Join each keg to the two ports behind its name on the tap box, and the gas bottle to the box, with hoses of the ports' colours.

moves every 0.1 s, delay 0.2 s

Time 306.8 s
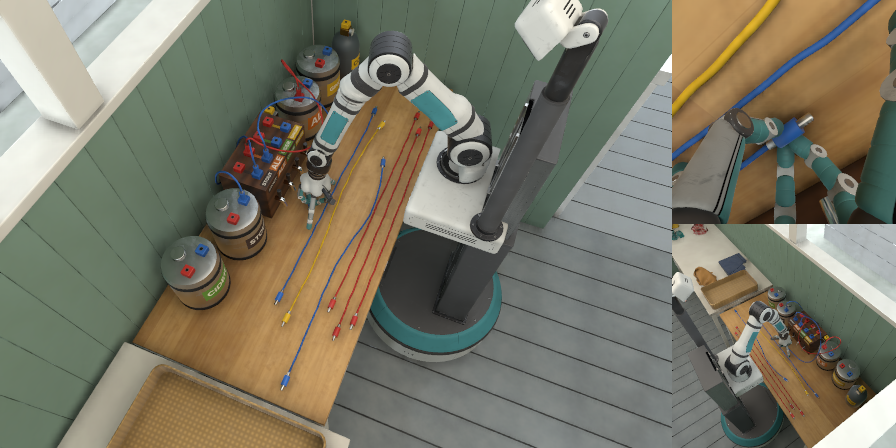C559 R479845482485599496409488539012t500486645i612464629m507512645r493512646l395466636e532691479

R501489500
R500477500
R500463500501500501500
R503453501504500500500
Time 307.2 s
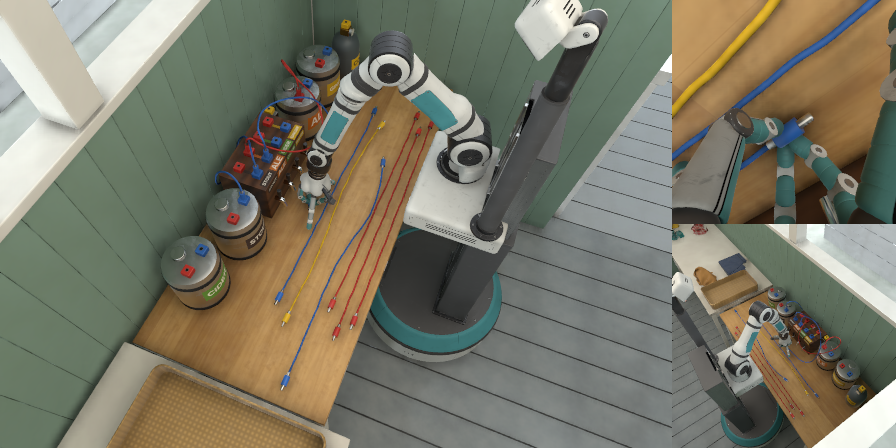C559 R479844482485599496409488539012t500486645i612464629m507512645r493512646l398467638e533690478

R512443504505499500500
R523438508504498501500
R532438514503494501500
R536440518503490500500
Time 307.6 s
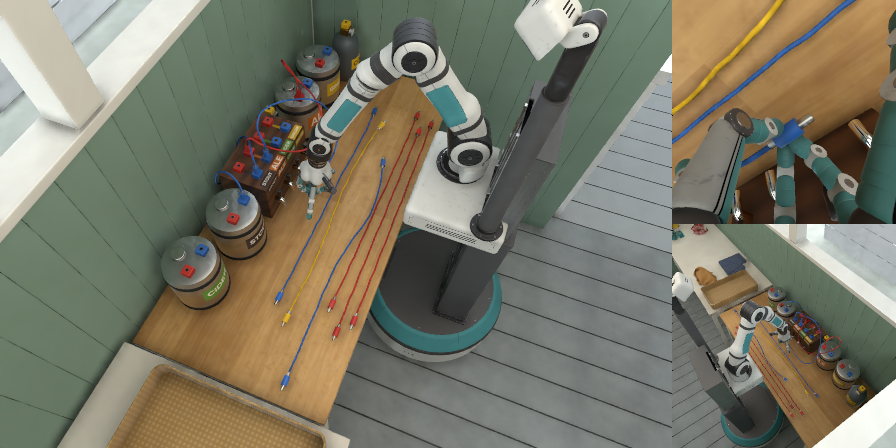C559 R480825482485599500409486538012t500486645i612464629m507512645r493512646l399467639e548679476

R535440523504486500500
R533437528505484499500
R527436535506480500500
R519438543508477501500
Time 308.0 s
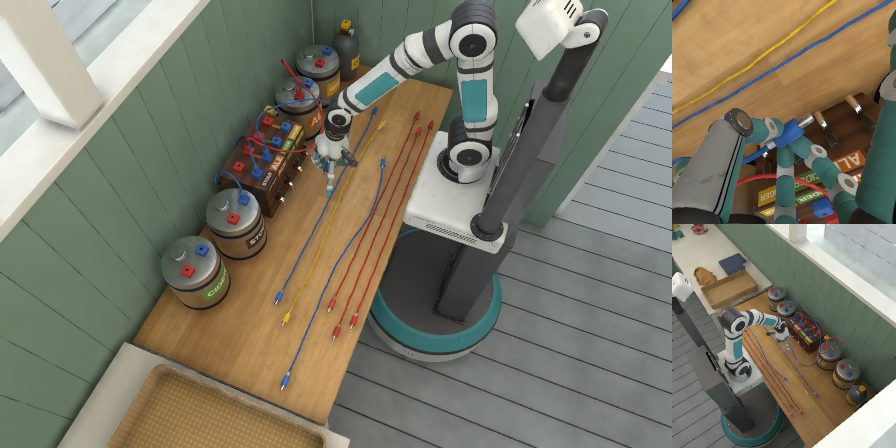C559 R494799489483598503405483525012t500486645i612464629m507512645r493512646l399467639e578668473

R510443551512473503500
R501449558515470504500
R494456562519468505500
R489463564523468506500
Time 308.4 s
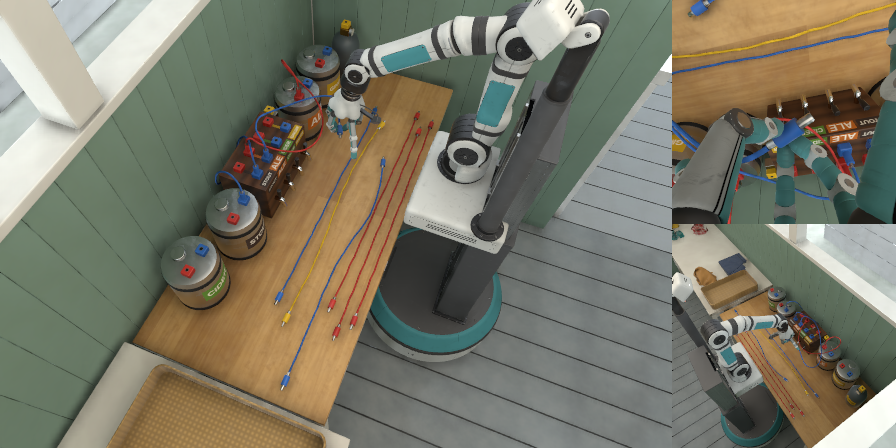C559 R503773506478597508403479490012t500486645i612464629m507512645r493512646l399467639e601667467

R486470563526469506500
R484476561529471506500
R482482561532477509500
R481487562534484513500
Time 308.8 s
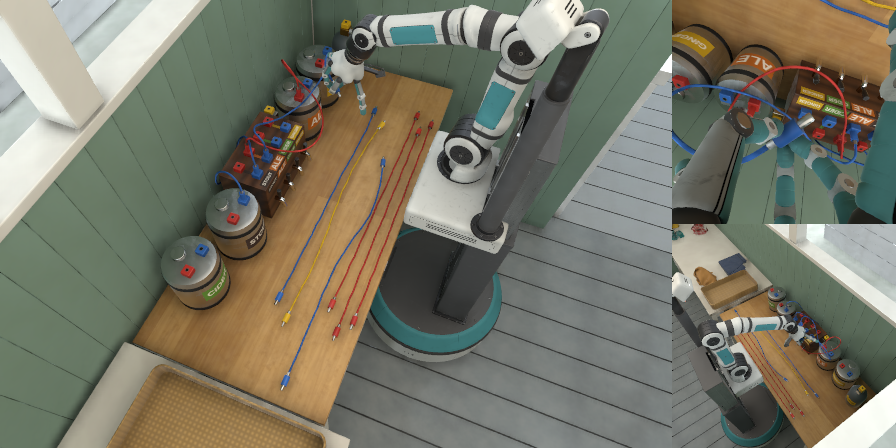C559 R499757532464590524420483443012t500486645i612464629m507512645r493512646l399467639e602667465

R482497555531492516500
R485508545524499518500
R487514538520503519500
R488521531514501516500
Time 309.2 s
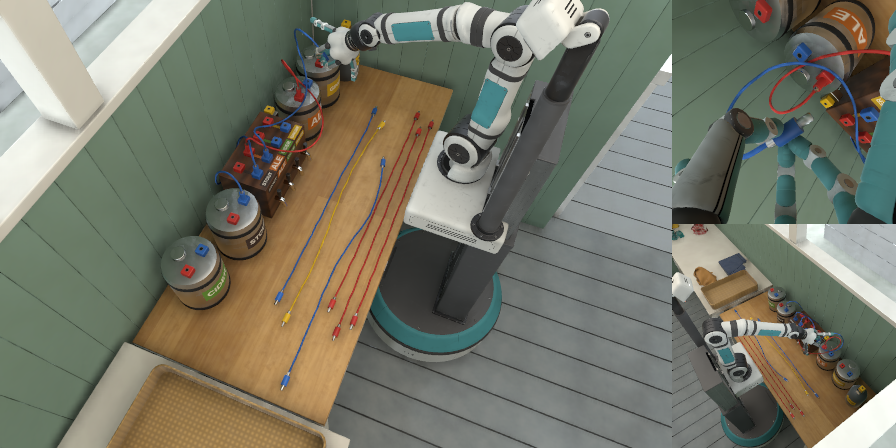C559 R489751559440562551438505422011t500486645i612464629m506511645r495512645l399467639e594667469

R488531523506497510500
R486538516500494505500
R485540513498494503500
R487536510498495502500
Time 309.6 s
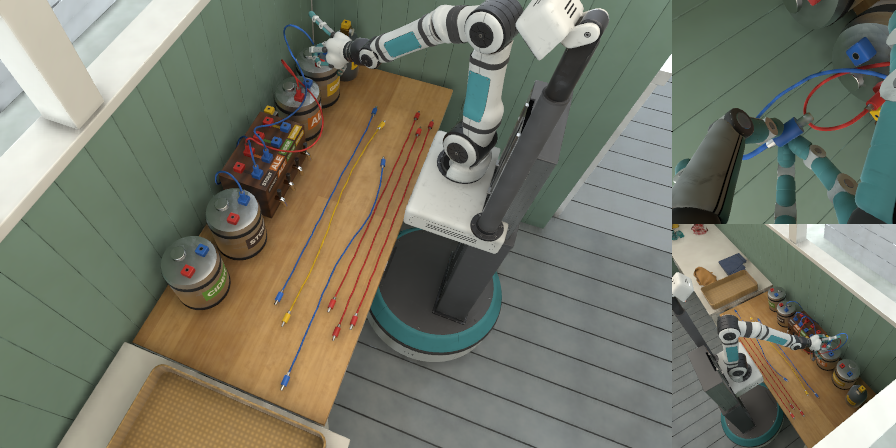C559 R484759570431542559437505422011t500486645i612464629m506511645r495512645l399467639e584667479

R490527508
R494516505
hold
hold
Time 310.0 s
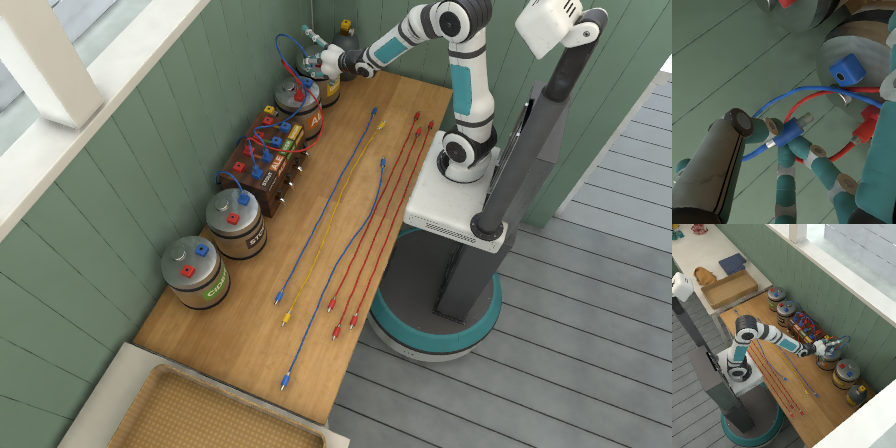C559 R478774574426542553443502418011t500486645i612464629m506511645r495512645l399467639e572672493

hold
hold
R501506500503498504500
R500512501506497508500
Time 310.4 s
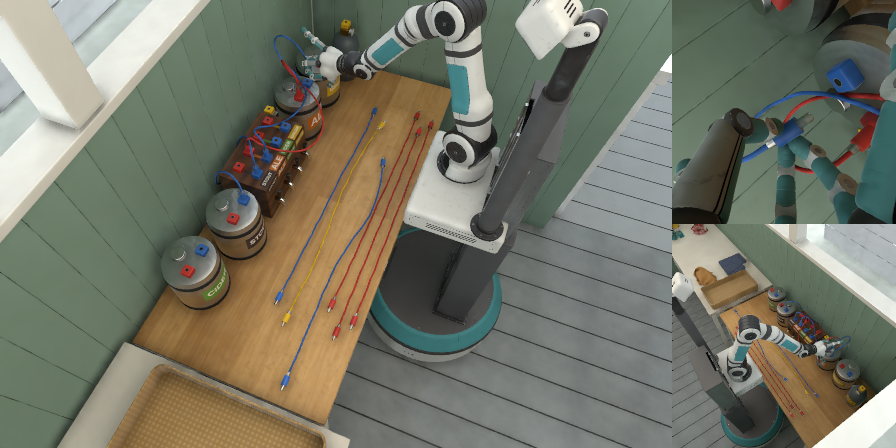C559 R477776575426541553443502418011t500486645i612464629m506511645r495512645l399467639e570673494

R500518502507496512500
R499520501508495513500
R500520501509494513500
R501517501508495512500
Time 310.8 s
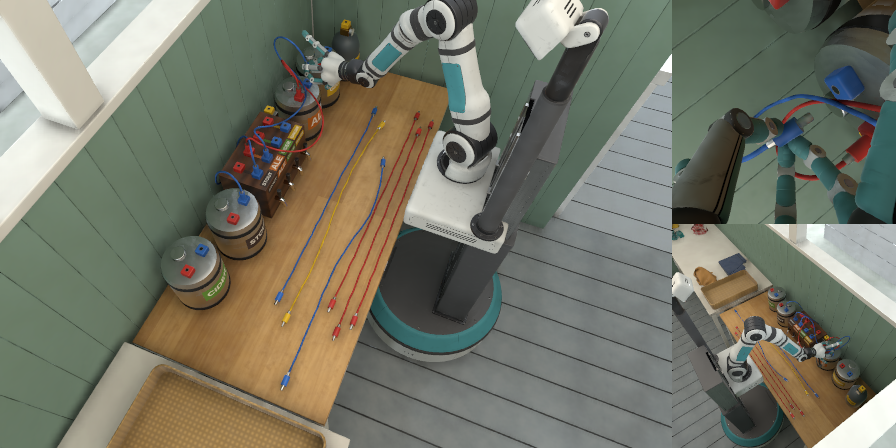C559 R477781575419528552446502416011t500486645i612464629m506511645r495512645l399467639e563679504

R501514500505497508500
R501510499
R501506499
R502504499
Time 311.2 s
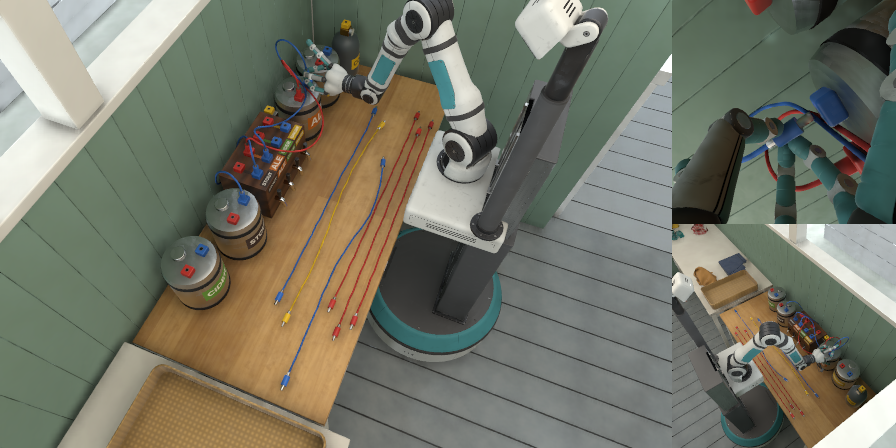C559 R476788576414512549451503413011t500486645i612464629m506511645r495512645l399467639e557686514

R501503500
R501503500
R501503500
hold
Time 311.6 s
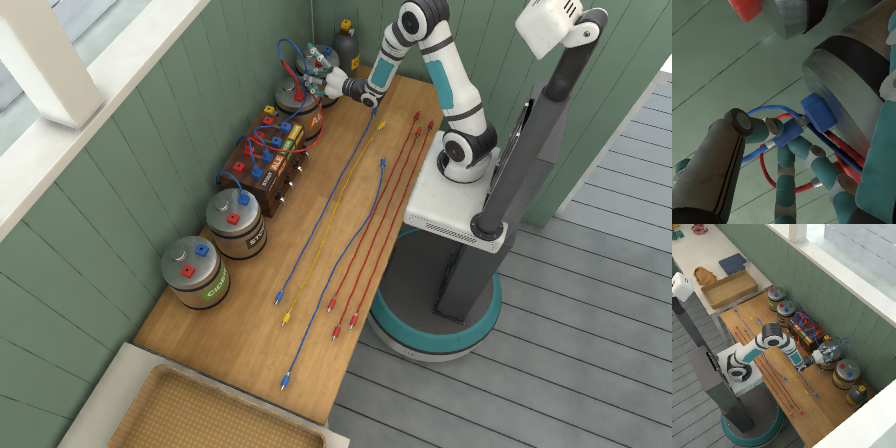C559 R476790575414511549451503413010t500486645i612464629m505511645r494512646l399467639e555689516

hold
R501501499
hold
R501503500499500501500
R502504500499500502500
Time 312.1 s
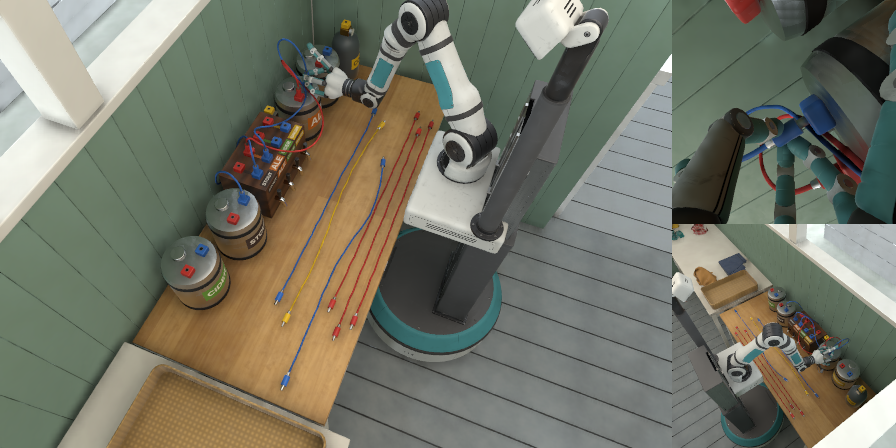C559 R476790576414511549451503413010t500485645i612464629m505511644r494511646l399467639e555689516

R502505500498500502500
R502504500498500502500
R502504499
hold
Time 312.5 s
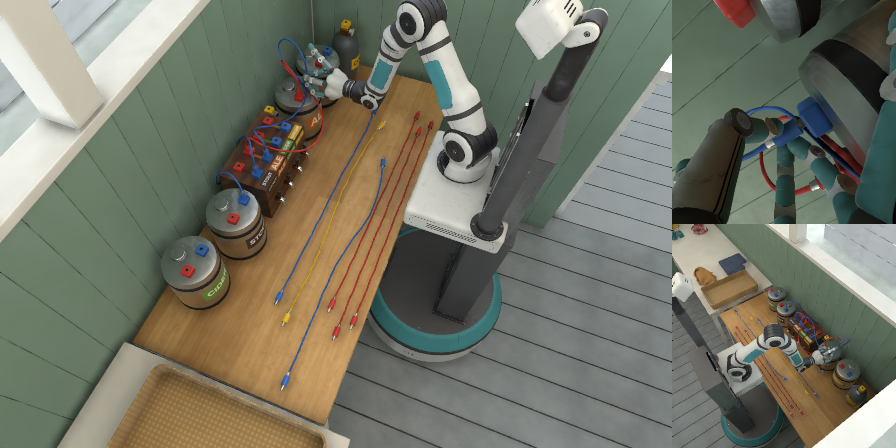C559 R477791576413509549451500413010t500486645i612464629m505511644r494511646l399467639e554690517

hold
Rt500518487m496490492r507487490l499500500
R501503499499500500500t500487499m506508500r494508500
Rt500487497
Rt500487496m506508500r494508500
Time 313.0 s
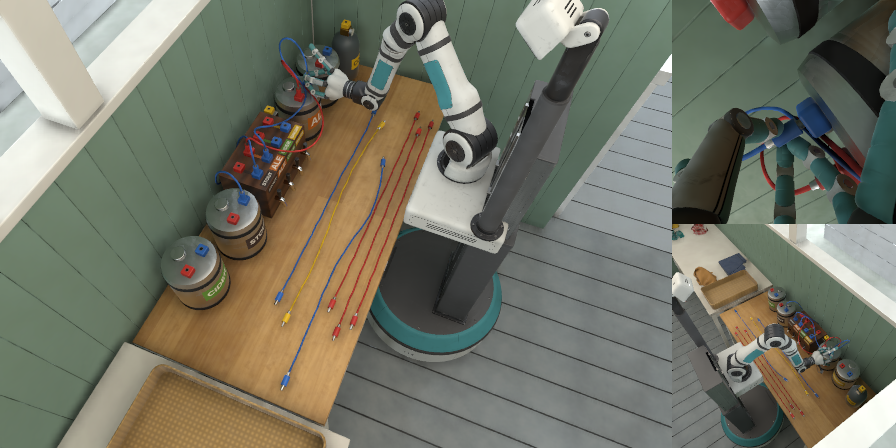C559 R477791576413508549451500413012t500485644i612464629m505512644r493512646l399467639e554691518

Rt500493500i500501500m506508499r495508499
Rt500501503m506508499r496507500
Rt500505504m504506500r498504500
Rm502503501r499501501
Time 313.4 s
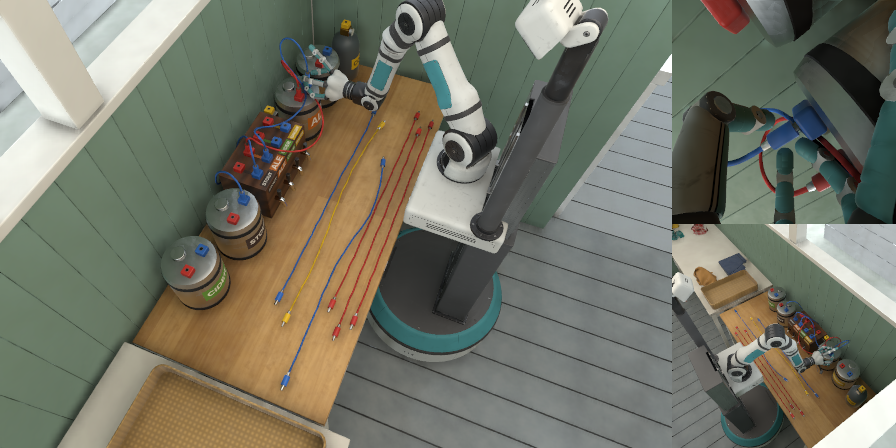C559 R477792576413509549451499413032t500472641i612464629m510519643r487519645l399467639e554691518

hold
Ri501500499
Ri502500499
hold
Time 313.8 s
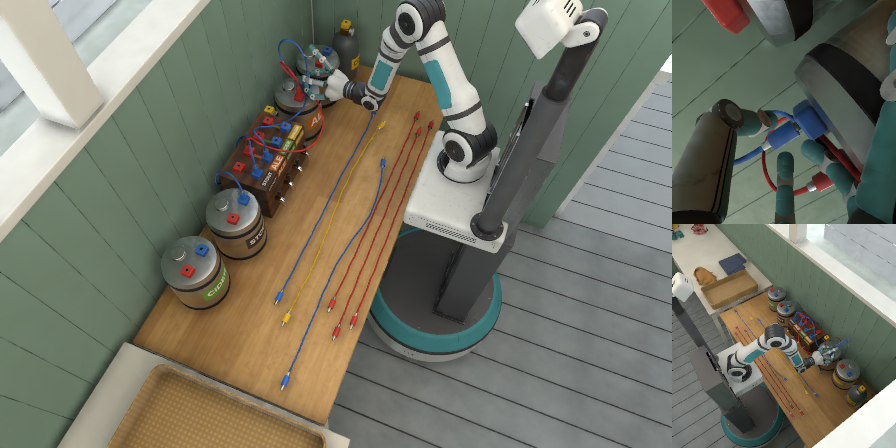C559 R477792576413509549451499413035t500477645i613464628m514523643r485523645l399467639e554691518

Ri502500499
R500497500i499500500
R500495501500500499500i498500501
R499493501497502494500
R500492501493504488500i498500501
R500490499489509484500t500499500i499500500m501500501
